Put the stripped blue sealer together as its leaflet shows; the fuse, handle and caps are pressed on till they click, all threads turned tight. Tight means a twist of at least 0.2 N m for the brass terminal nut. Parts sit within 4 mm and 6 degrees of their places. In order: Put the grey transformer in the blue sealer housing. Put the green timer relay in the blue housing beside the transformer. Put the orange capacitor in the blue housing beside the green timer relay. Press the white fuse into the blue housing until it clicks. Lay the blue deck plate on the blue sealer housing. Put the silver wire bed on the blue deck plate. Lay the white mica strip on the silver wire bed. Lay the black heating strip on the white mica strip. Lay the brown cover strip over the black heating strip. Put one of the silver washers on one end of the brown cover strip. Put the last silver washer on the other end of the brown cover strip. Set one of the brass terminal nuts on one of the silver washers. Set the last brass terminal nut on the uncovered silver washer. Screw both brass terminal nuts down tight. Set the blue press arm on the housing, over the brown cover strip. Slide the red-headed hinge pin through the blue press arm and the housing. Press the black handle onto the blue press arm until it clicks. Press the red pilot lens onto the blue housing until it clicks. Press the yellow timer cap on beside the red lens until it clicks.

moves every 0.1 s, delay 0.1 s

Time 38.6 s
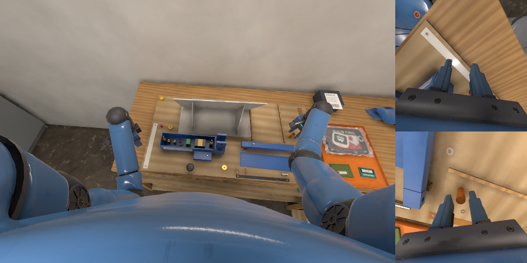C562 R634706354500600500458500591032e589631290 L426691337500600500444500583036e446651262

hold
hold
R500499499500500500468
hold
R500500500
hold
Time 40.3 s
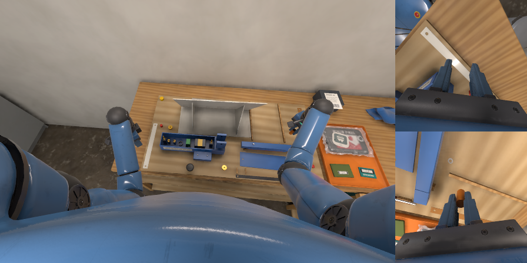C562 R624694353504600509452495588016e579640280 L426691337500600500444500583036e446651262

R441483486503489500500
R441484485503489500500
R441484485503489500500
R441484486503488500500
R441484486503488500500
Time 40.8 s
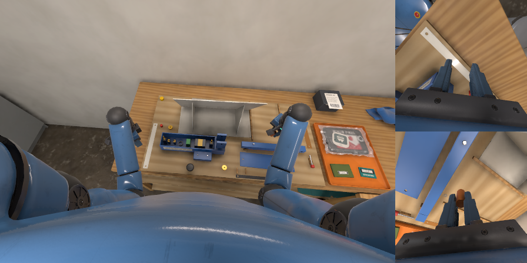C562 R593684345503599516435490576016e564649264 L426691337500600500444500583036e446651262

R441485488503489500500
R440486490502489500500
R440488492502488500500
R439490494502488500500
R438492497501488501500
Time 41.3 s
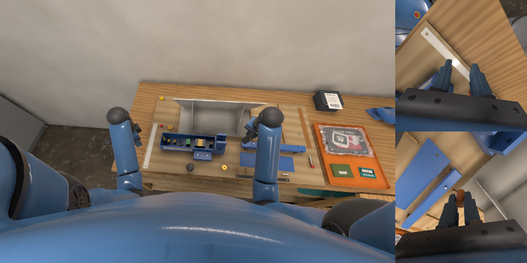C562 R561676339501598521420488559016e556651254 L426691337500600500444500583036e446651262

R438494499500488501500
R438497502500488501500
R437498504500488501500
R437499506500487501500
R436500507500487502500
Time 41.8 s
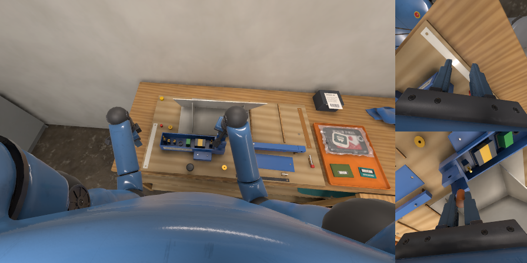C562 R527673339496597522409487540016e551650257 L426691337500600500444500583036e446651262

R436501507499487502500
R438502507499488501500
R443507506499489500500
R450513505497490500500
R459522503495492498500
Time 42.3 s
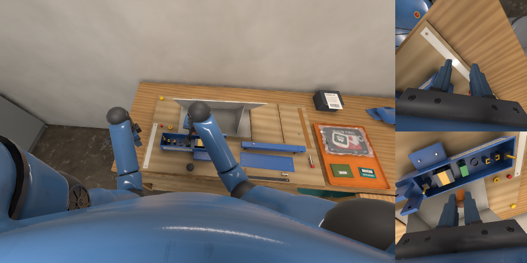C562 R494674343490598519403487519016e540646269 L426691337500600500444500583036e446651262

R468529502494493496500
R478536501492495495500
R486540499491497495500
R493535498493498495500
R498525498495499496500
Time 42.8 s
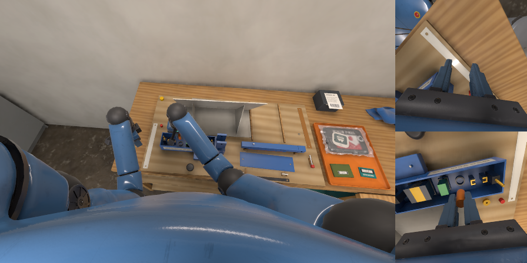C562 R478691344496600505401496510016e529640278 L426691337500600500444500583036e446651262

R500513499497500498500
hold
hold
hold
R500507499
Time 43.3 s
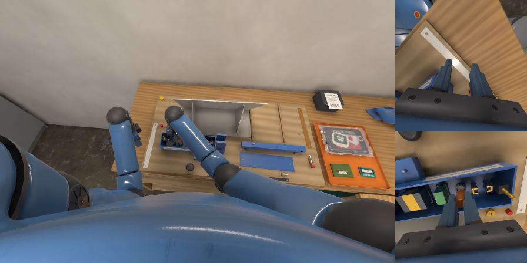C562 R478698344500600500400500509016e527638280 L426691337500600500444500583036e446651262

R500514499499500500500
R500514500
R500511500
R500509500
R500508500
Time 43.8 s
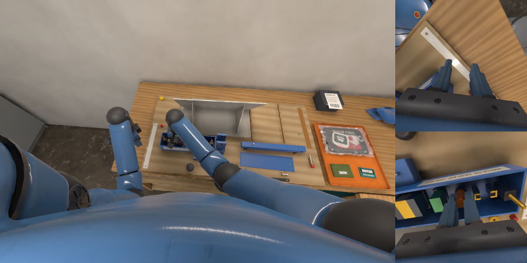C562 R478704343500600499400500509016e527638281 L426691337500600500444500583036e446651262

R500504500
hold
hold
R501502499500500500510
R501502499500500500508
hold
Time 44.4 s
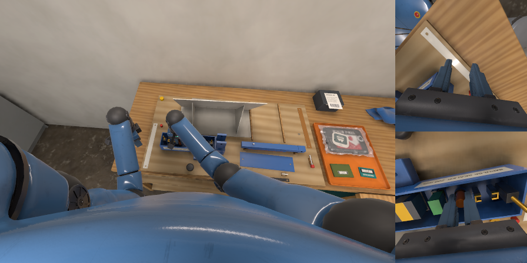C562 R478706343500600499400500509016e527638281 L426691337500600500444500583036e446651262

hold
R500500500
hold
hold
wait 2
R500486500
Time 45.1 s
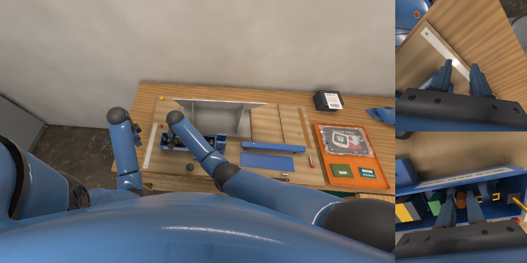C562 R478706343500600499400500509024e527638281 L426691337500600500444500583036e446651262

R501473500
R508471496500502499500
R518476490500506498496
R533486481500511496500
R548496473500516494500
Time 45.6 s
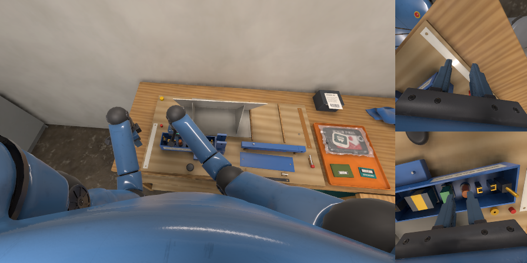C562 R482695341501600500401501513024e530640278 L426691337500600500444500583036e446651262

R556501469500519493500
R558502468500520493500
R559503468501520493500
R558503468502519492500
R558502470502519492500
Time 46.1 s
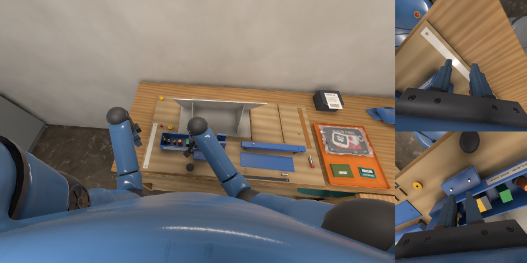C562 R510694325512599499412511545020e545649260 L426691337500600500444500583036e446651262

R559501472502520492500
R560502474503520492500
R562502476504520492500
R562502480505520492500
R563502483505520492500
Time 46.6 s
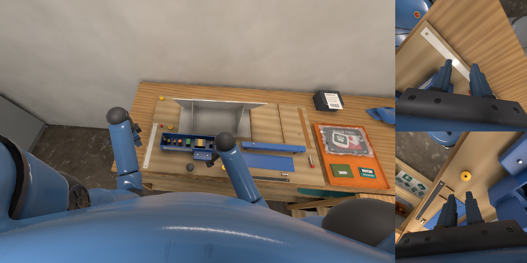C562 R543695310524597497436518575020e558651239 L426691337500600500444500583036e446651262

R564501486506520491500
R564501488506520491500
R565501490507520491500
R566502492507519491500
R567502494508519491500
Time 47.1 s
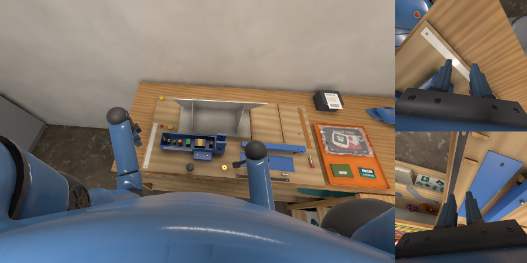C562 R577695303537593496471515595020e556650226 L426691337500600500444500583036e446651262

R565501494509519491500
R559502494508517491500
R550505495507514493500
R533511497505509495500
R516515498502504497500
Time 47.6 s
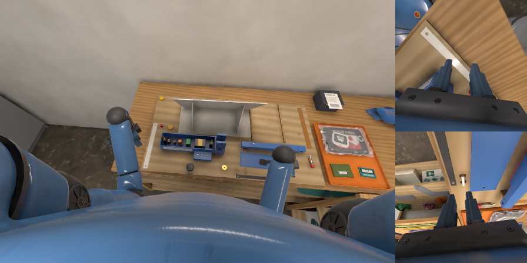C562 R610697300548588496505502600020e549650229 L426691337500600500444500583036e446651262

R505510499
R501503500
hold
hold
R501511502
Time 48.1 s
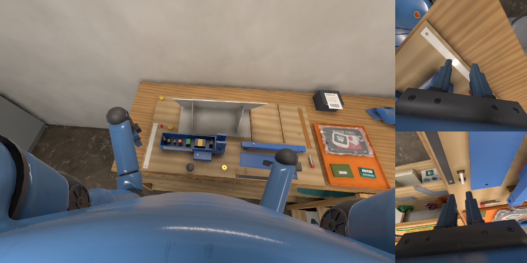C562 R614701299550587495508500600020e549650230 L426691337500600500444500583036e446651262

R501521505501501500500
R500523505
R500520503
R500511501
hold
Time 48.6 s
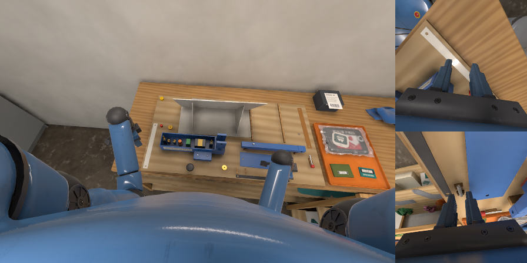C562 R614710301550587496509500600020e550651232 L426691337500600500444500583036e446651262

R499500500
R500500500500500500480
R500500500
hold
hold
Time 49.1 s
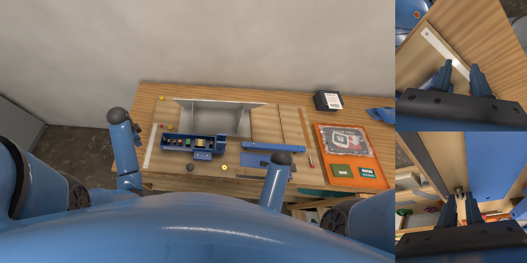C562 R614711301550587496509500600020e550651232 L426691337500600500444500583036e446651262

hold
hold
hold
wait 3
R500486500
R498473500499499500500
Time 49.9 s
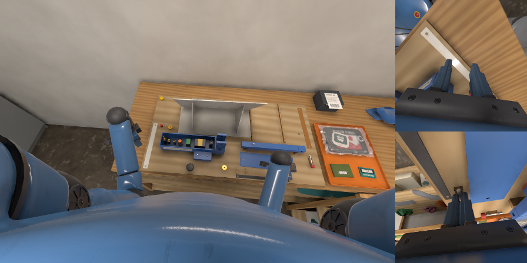C562 R614710301550587496509500600005e550651232 L426691337500600500444500583036e446651262

R490472500497495502500
R480476501494489505500
R464483503491481508500
R451490505488474511500
R446493505488470512500
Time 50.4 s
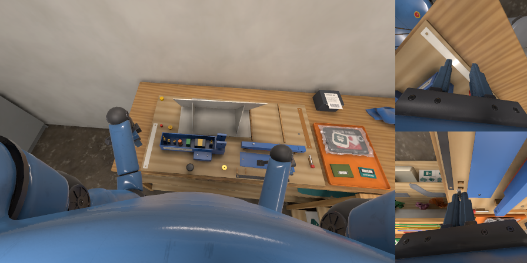C562 R602698302543590497486510599005e550650229 L426691337500600500444500583036e446651262

R444494504489469513500
R444494504490469512500
R444493505491468512500
R444493505492468513500
R444494505494468513500
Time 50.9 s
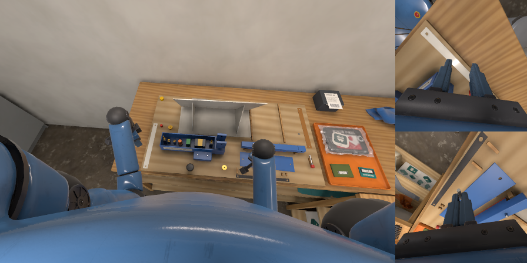C562 R571694305524597498431518570005e555650227 L426691337500600500444500583036e446651262

R444494507496467512500
R444495509497467512500
R444496512498467512500
R444497514499467512500
R444498517501467512500
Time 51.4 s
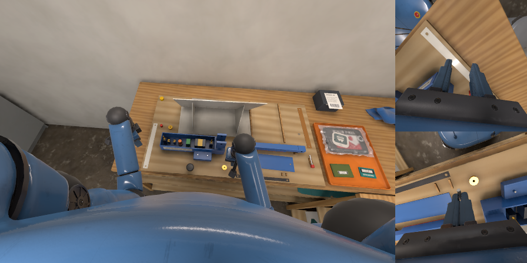C562 R541691310503600500401503514005e558651233 L426691337500600500444500583036e446651262

R445499519502467512500
R445500522504467511500
R445501525506467511500
R445502526507467512500
R445503527508468511500
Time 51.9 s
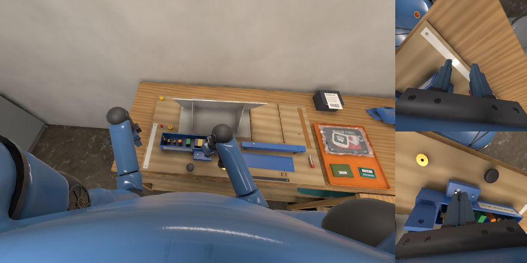C562 R511691321482598502413485453005e554651247 L426691337500600500444500583036e446651262

R445503528510468511500
R445502528511468511500
R446501527513469511500
R446501527514470511500
R450502526514472510500
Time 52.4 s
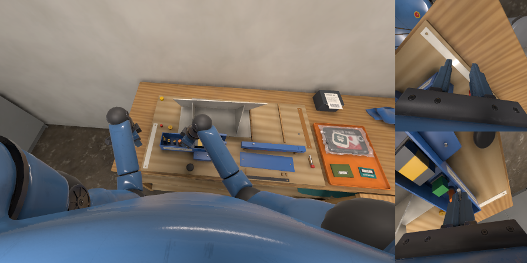C562 R481692335461592503460486409005e544649263 L426691337500600500444500583036e446651262

R456503523513476508500
R471507516509485506500
R485510509505492503500
R495507503503497502500
hold
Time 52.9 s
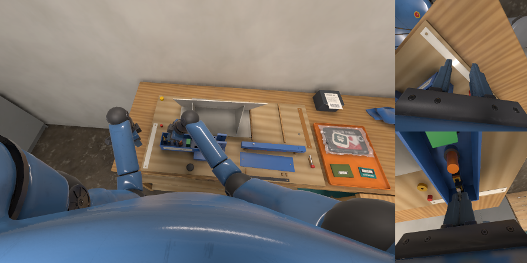C562 R464696344451587504492499400005e536644274 L426691337500600500444500583036e446651262

hold
hold
R499508501
R499515501
R500513501
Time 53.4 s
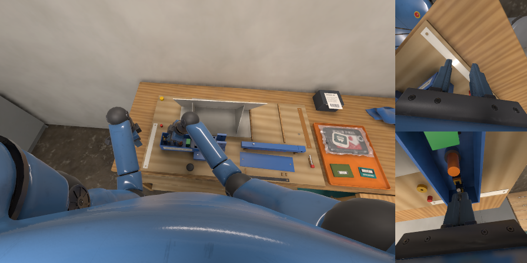C562 R464698344450586504491500400005e536644274 L426691337500600500444500583036e446651262

R501508500
R501508499
R501510500
R501512499
R501515499
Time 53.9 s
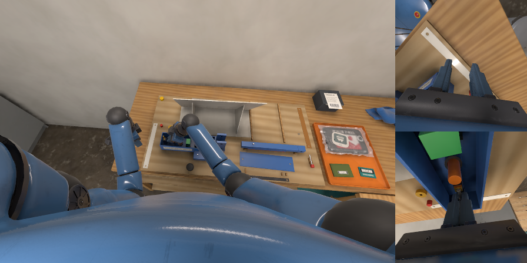C562 R464702345449586505491501400005e536644275 L426691338500600500444500583036e446651263

R501514499
R501512499
R501506499
R501501500
R501499500
hold
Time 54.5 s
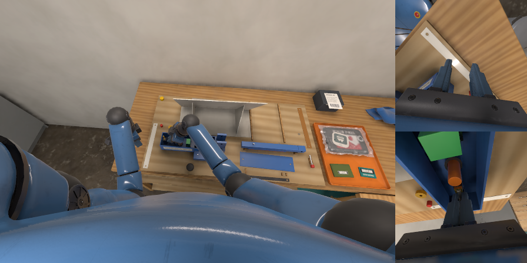C562 R464702344449586505491500400005e536644274 L426691337500600500444500583036e446651262

hold
R500498500
R500497500
hold
R501496500
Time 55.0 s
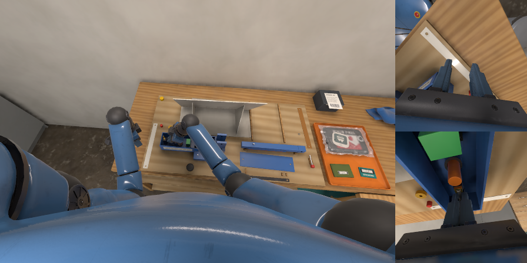C562 R464702344450586504491500400005e536644274 L426691337500600500444500583036e446651262

hold
hold
R501497500500500500510
R501497500500500500507
hold
hold
